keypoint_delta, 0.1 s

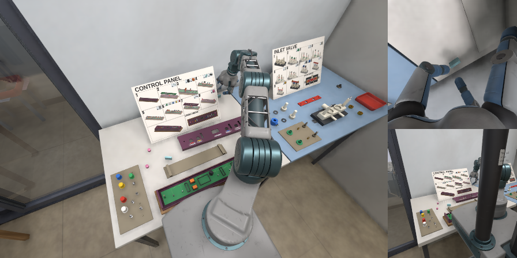R 178 692 842, -17 96 24, -59 -29 75, 24, tips 0 -22 158, 124 0 139, 0 22 158, -124 0 138. Base. Head -23 52. Camera 759, 0 79 61, 100 0 0

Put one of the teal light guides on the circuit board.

R496503500505501495500499503t500500500i500500500m500500500r500500500 B500500500 E501500
